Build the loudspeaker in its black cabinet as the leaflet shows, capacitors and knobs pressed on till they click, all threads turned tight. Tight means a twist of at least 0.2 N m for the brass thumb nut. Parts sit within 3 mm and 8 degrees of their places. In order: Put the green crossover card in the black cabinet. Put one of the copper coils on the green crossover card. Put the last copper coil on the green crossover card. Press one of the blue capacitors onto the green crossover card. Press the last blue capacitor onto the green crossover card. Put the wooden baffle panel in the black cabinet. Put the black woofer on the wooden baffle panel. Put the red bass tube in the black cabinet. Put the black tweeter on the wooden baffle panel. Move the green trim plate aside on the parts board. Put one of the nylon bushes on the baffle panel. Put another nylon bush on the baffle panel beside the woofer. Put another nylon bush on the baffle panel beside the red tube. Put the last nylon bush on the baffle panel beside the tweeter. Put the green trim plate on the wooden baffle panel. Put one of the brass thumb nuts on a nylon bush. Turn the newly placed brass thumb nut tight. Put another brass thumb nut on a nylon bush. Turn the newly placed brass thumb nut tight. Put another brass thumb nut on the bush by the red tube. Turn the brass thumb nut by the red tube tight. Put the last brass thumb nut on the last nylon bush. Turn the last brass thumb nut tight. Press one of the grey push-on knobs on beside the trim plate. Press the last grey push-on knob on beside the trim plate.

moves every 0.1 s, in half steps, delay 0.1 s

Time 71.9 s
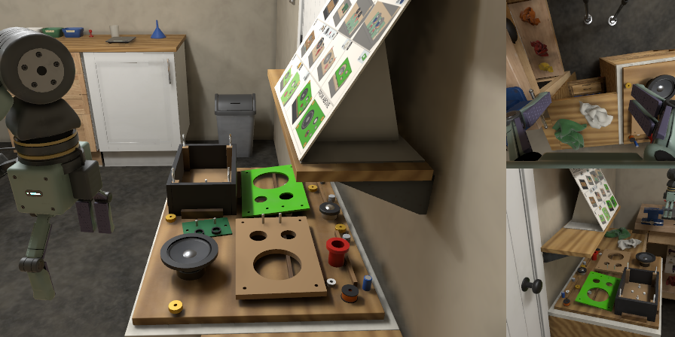C526 R442585353500600500510500599120e374555302

hold
B500501500
B500505501
B501510503
B501516504
B501520505
B502525506
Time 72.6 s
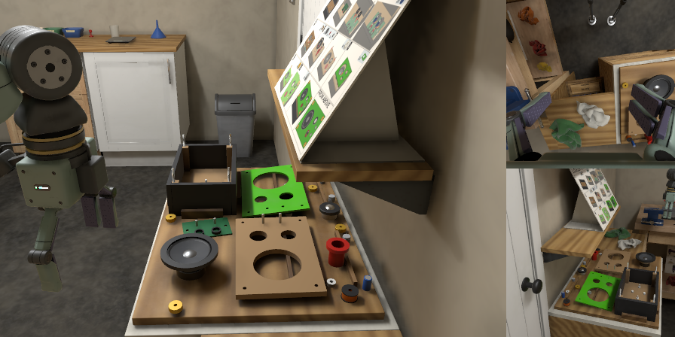C526 R443585358500600500510500600120e375555306

B502529507
B502534508
B502536508
B503538509
B503541510
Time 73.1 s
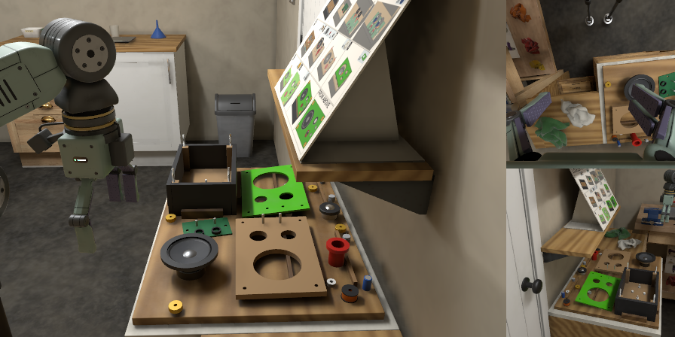C526 R446585377500600500507500600120e380555323

B503542510
B502544510
B502545511
B503544511
B503544511
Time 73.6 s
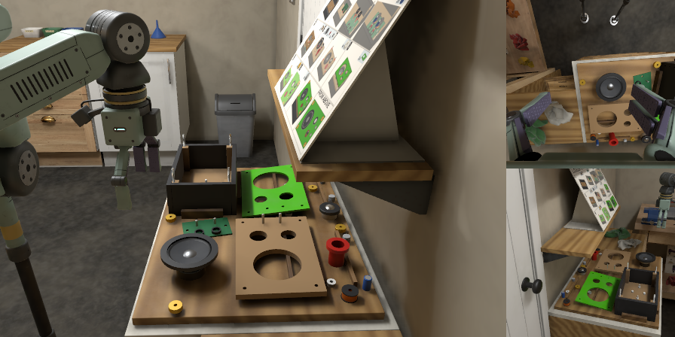C526 R450585404500600500504500600120e386555348

B503542510
B502541510
B502537509
B502534508
B502531507
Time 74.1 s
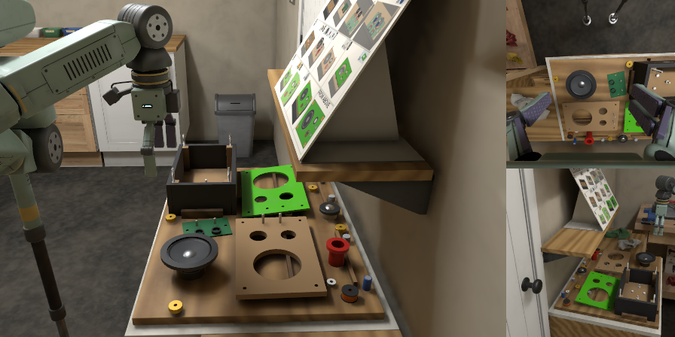C526 R453585431500600500500500600120e391555373

B502527506
B502523506
B501517505
B501513503
B501508501
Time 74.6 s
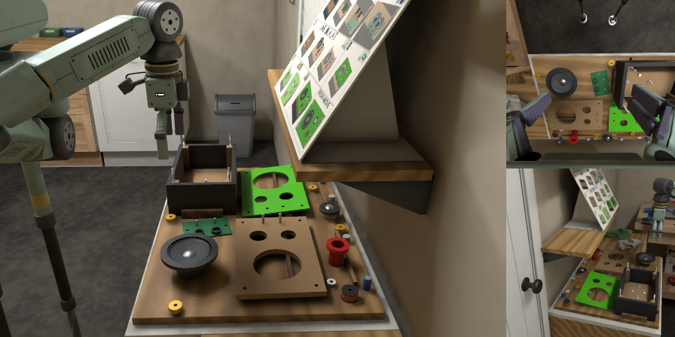C526 R454585448500600500497500600120e394554388

hold
hold
hold
hold
hold
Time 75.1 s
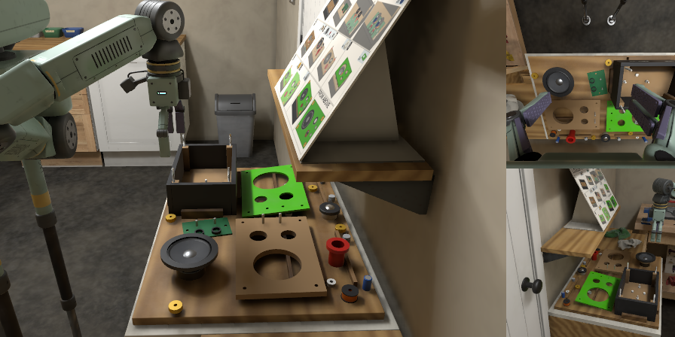C526 R454585450500600500497500600120e394555390

hold
hold
E490497
E465490
E431480
E401471
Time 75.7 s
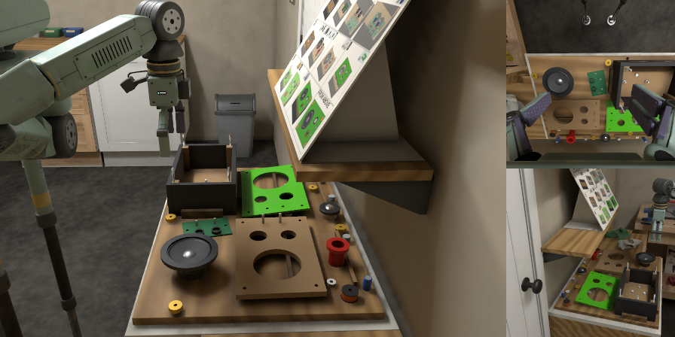C526 R454585450500600500497500600120e394555390

E386466
E389467
E409473
E444483
hold
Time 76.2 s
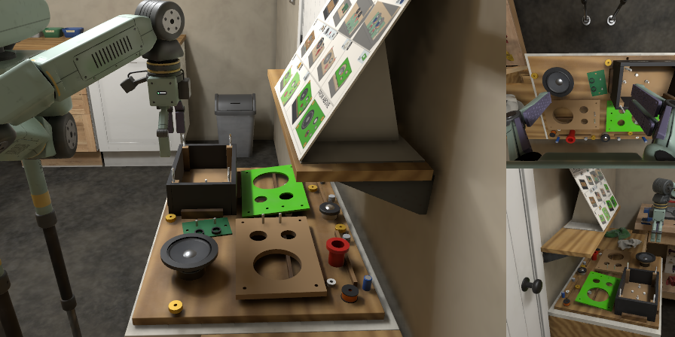C526 R454585450500600500497500600120e394555390

hold
hold
hold
hold
hold
R502492502500514500500
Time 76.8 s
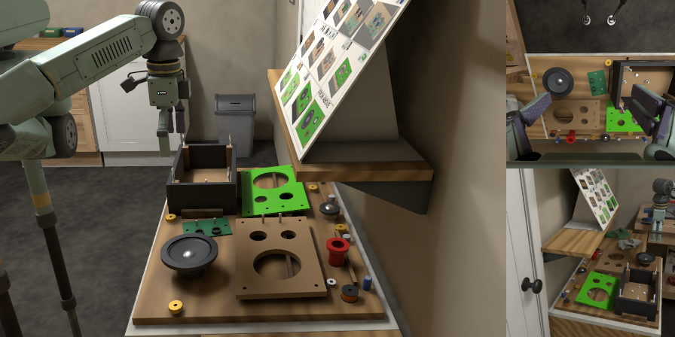C526 R454585450500600500497500600120e394555390

R502488502500530502500
R504498504498548502500e494476510
R506514506498564502500e500488506
R506524506498572500500e504498502
R506526506498572500460e506504498
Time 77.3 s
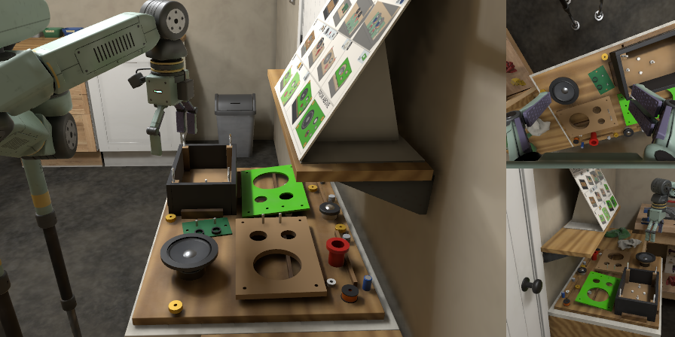C526 R456585451499600499537501593120e394550392

R506528506498572500460e508506498
R506530506498572500460e508506500
R506530506498574500463e502498502
R506530506498574500500e508506498
R506530506498574500500e506502500
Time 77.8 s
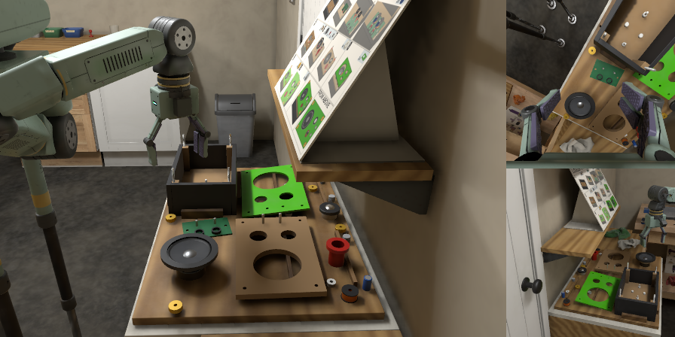C526 R457593452497600498587503550093e395551392

R506534506498572500500e506504500
R506536506498574500500e506504500
R506536506498572500500e504498502
R506538506496572500500e510508498
R506540506496572500500e514512497
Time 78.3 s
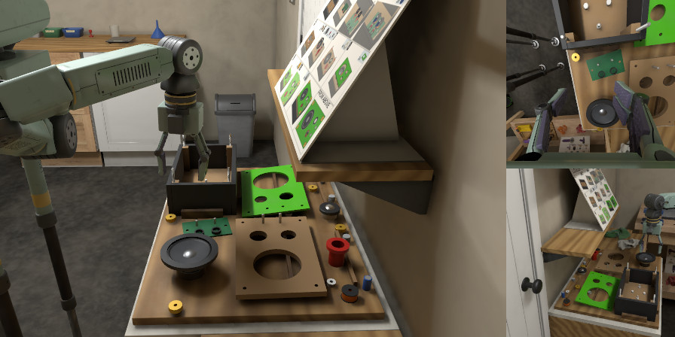C526 R459602454496600498599504485077e397551392

R506546506496572498500e518526493
R506550504496572498500e514520495
R506554506496574498500e518530493
R506558506496574500500e518522495
R506564506496572500500e514508501
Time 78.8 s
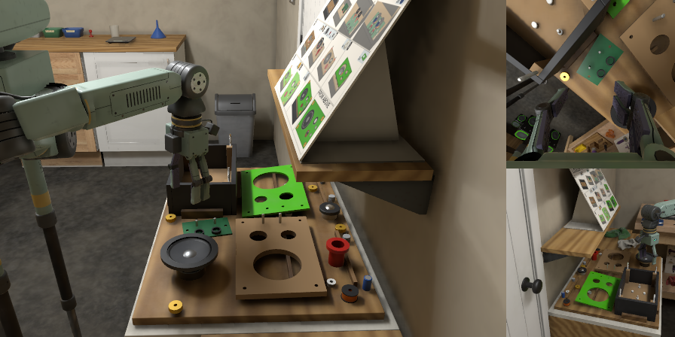C526 R461617455494600497563502423077e403558391

R506568504496570498500e514514499
R502564504496556498500e518538493
R502554504498538498500e516536493
R502536502498520498500
R500516500
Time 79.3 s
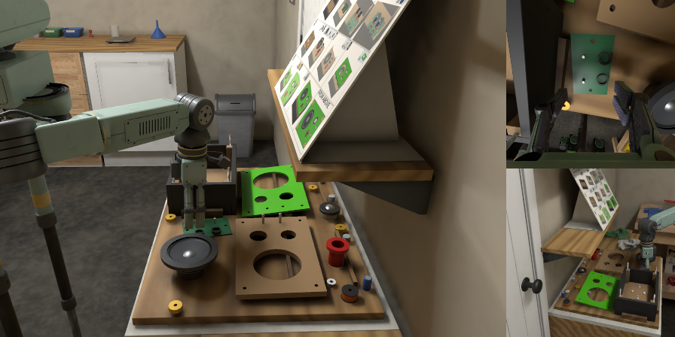C526 R462632456493600497525499403077e406563390

R498506500500502500500
hold
hold
hold
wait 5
R500518500
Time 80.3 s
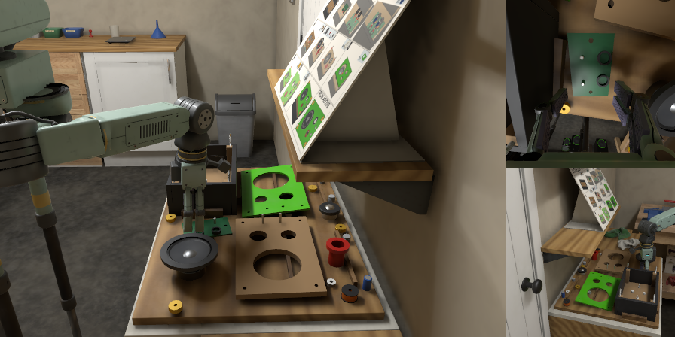C526 R462633456493600497523499403077e407564390

R500532498
R500534498
R500522500500500500460
R500510502500500500460
R500504500500500500460
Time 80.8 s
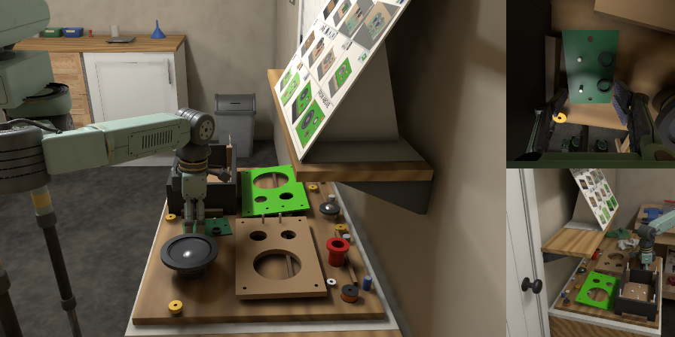C526 R462639456493600497523499403073e408567389

R502500500500500500460
R500500500500500500490
R500502500500500500490
R500498498500498500490
R502486492504488498500
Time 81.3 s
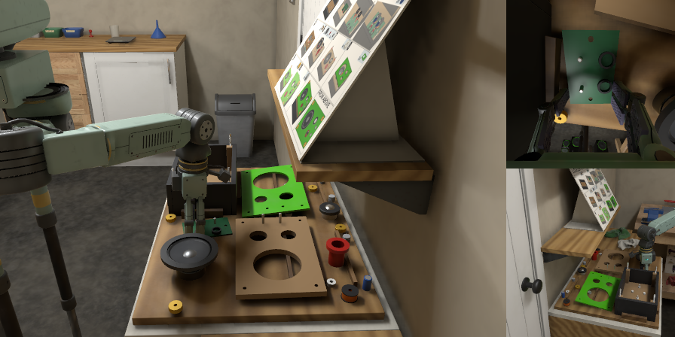C526 R462639456493600497523498403071e408566389

R503472486506476496500
R503472480504460494500
R505480474502444496500
R507490474502434498500
R511494476500434498500
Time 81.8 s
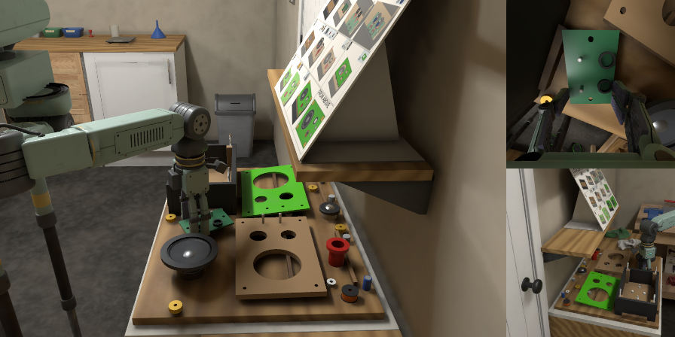C526 R463634451497600499555500416071e402568387

R515498475498434498500
R517500479496434498500
R517502481496434500500
R517502483496436500500
R517504485496436500500
